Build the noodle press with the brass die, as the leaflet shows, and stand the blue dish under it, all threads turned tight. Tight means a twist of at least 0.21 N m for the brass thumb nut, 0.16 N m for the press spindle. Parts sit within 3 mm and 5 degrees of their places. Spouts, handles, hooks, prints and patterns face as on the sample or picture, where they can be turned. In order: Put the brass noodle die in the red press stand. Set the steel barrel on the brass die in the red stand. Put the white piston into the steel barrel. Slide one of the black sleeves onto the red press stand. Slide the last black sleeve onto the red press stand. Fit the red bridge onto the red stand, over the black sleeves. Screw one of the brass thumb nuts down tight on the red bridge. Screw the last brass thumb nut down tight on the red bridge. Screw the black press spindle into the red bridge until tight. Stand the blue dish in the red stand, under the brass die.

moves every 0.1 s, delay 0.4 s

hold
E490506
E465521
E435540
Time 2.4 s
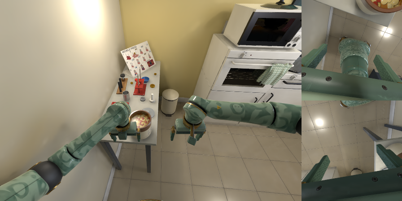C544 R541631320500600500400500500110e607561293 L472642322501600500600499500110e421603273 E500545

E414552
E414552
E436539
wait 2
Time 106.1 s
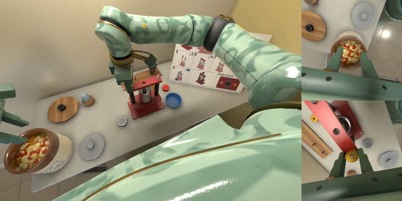C560 R480594321500600500506500400029e550552337 L411586272500600500538500408041e371551214 E474560

hold
R500497499
R500489499
R501481500500497500500
R503480503500491500500
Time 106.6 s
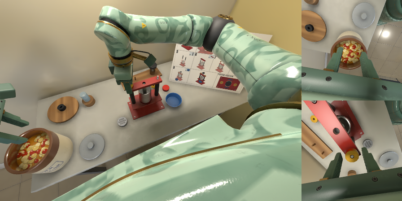C560 R480594321500600500505500400046e550551337 L411586272500600500538500408041e371551214 E474560

R505484507500486500500
R507490512500483500500
R510496515500482500500
R511500517500482500500
R511503517500481500500
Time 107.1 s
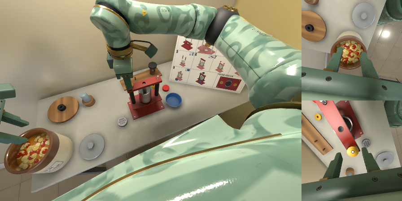C560 R481587322500600500514500401046e550547338 L411586272500600500538500408041e371551214 E474560

R511504516500481500500
R511505516500482500500
R511506516500482500500
R511506516500481500500
R511506516500481500500
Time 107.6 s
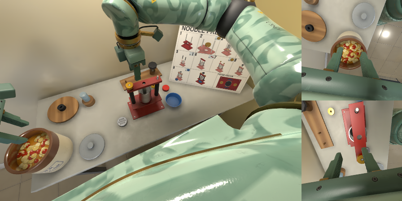C560 R486586331500600500548500412046e556542338 L411586272500600500538500408041e371551214 E474560

R511506517500482500500
R511507516500482500500
R510507516500481501500
R510508515500482501500
R510510515501482500500
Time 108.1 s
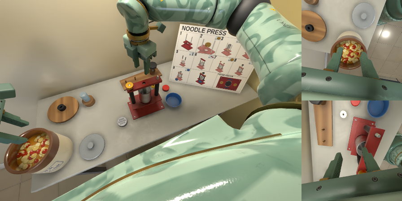C560 R492590340500600500576500435046e564540338 L411586272500600500538500408041e371551214 E474560

R510511514501481500500
R509511513500481500500
R508513512500482500500
R508515511500482500500
R507516510500482500500
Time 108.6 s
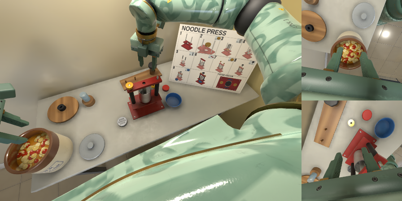C560 R498595349500600500594500466046e569539337 L411586272500600500538500408041e371551214 E474560

R506516509501482500500
R505517508501481500500
R505519506500481500500
R504519505500482501500
R503519504500482501500
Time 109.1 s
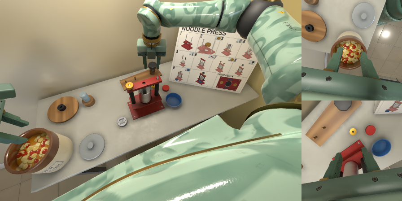C560 R502603355500600500600500501046e571541337 L411586272500600500538500408041e371551214 E474560

R502520503500481500500
R501520501500482500500
R501523500500486500500
R500528500501490500500
R500535500
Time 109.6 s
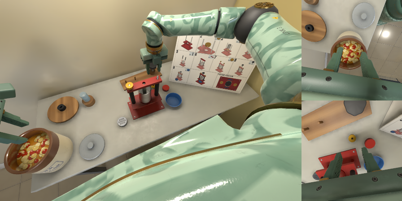C560 R504614359500600500593500536046e572545336 L411586272500600500538500408041e371551214 E474560

R500539499500499501500
R501531500
R500518500
R500508499
hold
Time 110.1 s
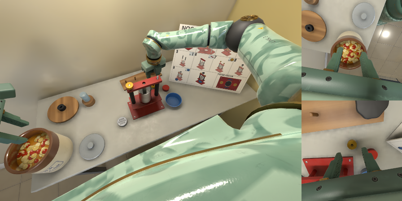C560 R504631359500600500584500554046e569551336 L411586272500600500538500408041e371551214 E474560

hold
hold
R501506500500503500500
R501513500500507500500
R501515499500508500500
R501513499500506500500
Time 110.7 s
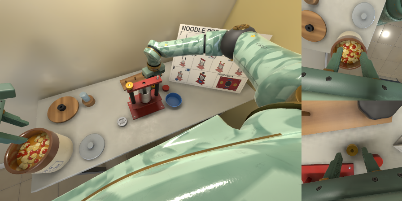C560 R504638359500600500584500554046e568557335 L411586272500600500538500408041e371551214 E474560

R500507499500503500500
R500502500
R500500500
hold
hold
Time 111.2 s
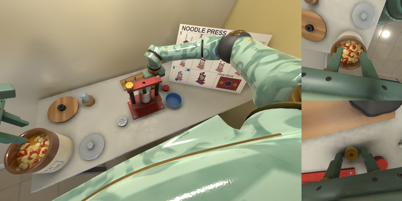C560 R505644359500600500589500545046e566561334 L411586272500600500538500408041e371551214 E474560

hold
R500499499500500500460
R500499499500501500460
R501500500500501500465
hold
R500492500
R500478500
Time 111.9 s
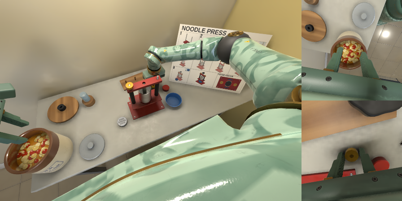C560 R505645359500600500590500545029e566561333 L411586272500600500538500408041e371551214 E474560

R500463500
R500452500
R500448499500498499500
R501448499500495499500
R501450498500490500500
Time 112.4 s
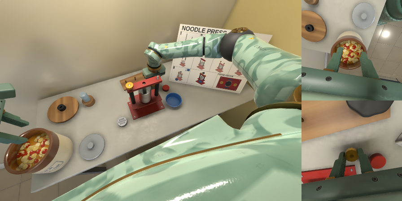C560 R505640359500600500590500544029e568559334 L411586272500600500538500408041e371551214 E474560

R501452496499485500500
R502455491499483500500
R503456486500482500500
R505460479500482500500
R507466471499482499500
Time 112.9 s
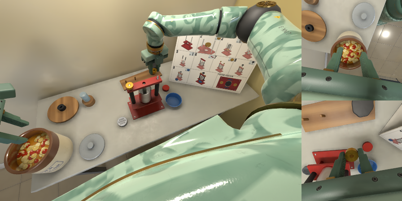C560 R505611358499600501584500554029e573544336 L411586272500600500538500408041e371551214 E474560

R508472465499481499500
R509478461499482500500
R508486463500484500500
R507494468500486500500
R505502478499490500500
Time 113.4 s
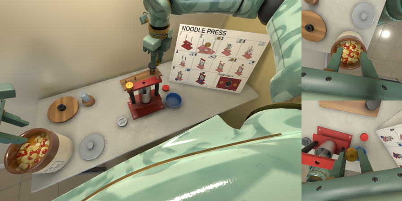C560 R508589347500600501561500579029e578531335 L411586272500600500538500408041e371551214 E474560

R502509490499495500500
R500510497
R500505499
hold
hold
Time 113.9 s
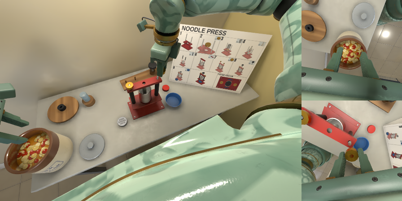C560 R511585331500600500539500592029e584528333 L411586272500600500538500408041e371551215 E474560

R495501502
R490503504
R491504504
R496504502
R500505500
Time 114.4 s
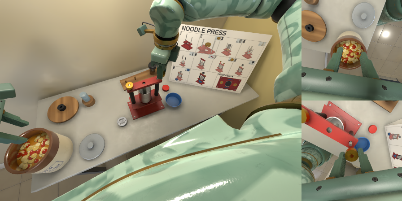C560 R511587331500600500539500592029e583529334 L411586272500600500538500408041e371551214 E474560

R500506499
R500508500
R500508500
R500506500
R501504499
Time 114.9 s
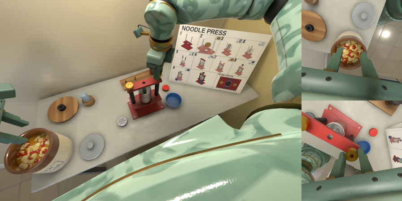C560 R508590332500600500539500592029e580530335 L411586272500600500538500408041e371551214 E474560

hold
hold
hold
R500502500500520500500
R500502500500541500500
R500502500500548500500
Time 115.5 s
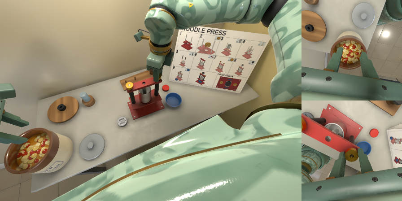C560 R508593332500600500539500592029e580532335 L411586272500600500538500408041e371551214 E474560

R500501500500549499500
R500501500500549499500
R500501500500548500500
R501501500500548500500
R501501500500549499500
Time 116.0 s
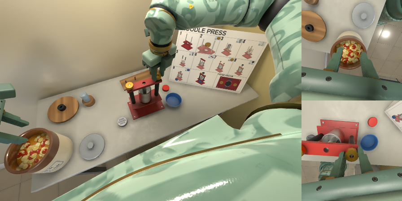C560 R508593332499600500577500564029e580535335 L411586272500600500538500408041e371551215 E474560

R501501500500549499500
R501501500500548499500
R501501500500549499500
R501501500500549499500
R501501500500548499500
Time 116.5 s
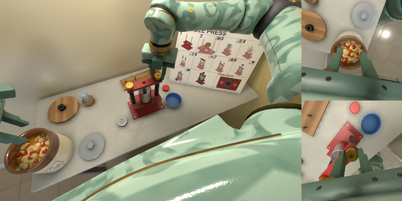C560 R508593332500600500595500468029e580540335 L411586272500600500538500408041e371551214 E474560

R501500500500549499500
R501500500500548500500
R501500500500545500500
R501500499500527500500
R501500499500509500500
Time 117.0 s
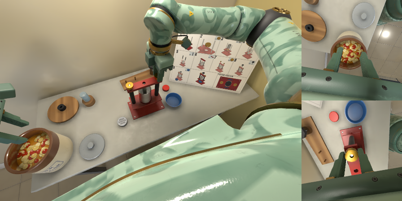C560 R508593332500600500532500405029e580546334 L411586272500600500538500408041e371551214 E474560

hold
hold
R501500499499500500510
R501500499499500500509
R501500500
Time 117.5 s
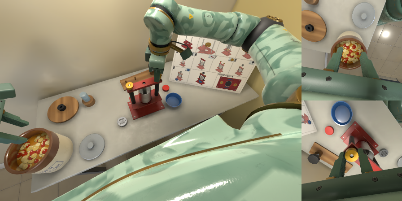C560 R508593332500600500480500402029e579551333 L411586272500600500538500408041e371551214 E474560

hold
R500499500500488500500
R500499500500467500500
R500500500500453500500
R500500499500449500500
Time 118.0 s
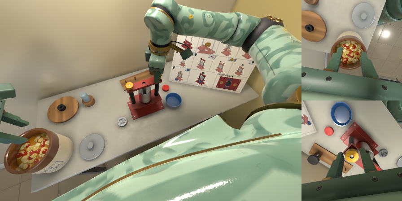C560 R508594332500600500479500402038e579551333 L411586272500600500538500408041e371551214 E474560

R500499499500449500500
R500499499500449501500
R501499500500449501500
R501499500500449500500
R500500500500449500500
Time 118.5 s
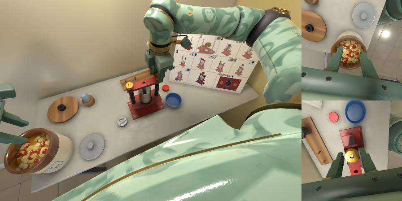C560 R508594332501600500541500409038e580546334 L411586272500600500538500408041e371551214 E474560

R500500500500448501500
R500499500500449501500
R500499499500449500500
R500500499500450500500
R500500500500450500500
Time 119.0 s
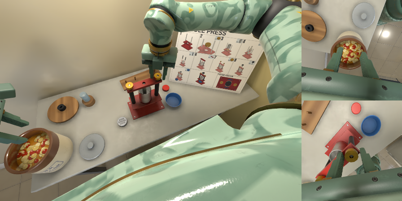C560 R508594332500600500600500493038e580540335 L411586272500600500538500408041e371551214 E474560

R501499500500449500500e500487500
R501499500500449500500
R500499500499449500500
R500500499499449500500
R500500499500449501500
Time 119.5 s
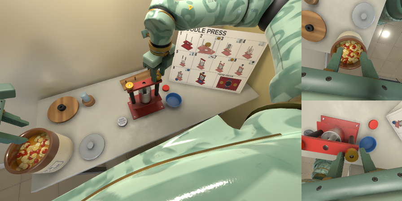C560 R508594332500600500562500579038e580535335 L411586272500600500538500408041e371551214 E474560

R501499499500449501500
R501499500500449500500
R500500500500449500500
R500499500499449500500
R500499500499449500500
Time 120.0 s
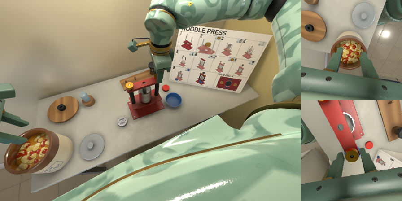C560 R508594332500600500468500595038e580529335 L411586272500600500538500408041e371551214 E474560

R500500500500449500500
R500500499500449500500
R501499499500449500500
R501499500500450500500
R500500500499449500500
